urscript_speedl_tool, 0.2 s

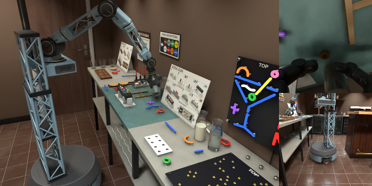R 138 616 1496, 24 97 9, -2 -8 100, 28, tips 0 -27 158, 30 123 158, 0 24 160, -30 125 157. Base. Camera 1554, 0 37 93, 100 0 0

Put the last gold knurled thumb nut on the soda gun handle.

speedl(in_tool([0.018, -0.003, 0.064, 0.00, 0.00, 0.00]), a=5)
rq_move(209)
set_thumb([0.000, 0.000, 0.000])
set_index([0.000, 0.000, 0.000])
set_middle([0.000, 0.000, 0.000])
set_ring([0.000, 0.000, 0.000])
set_base([0.000, 0.000, 0.00])
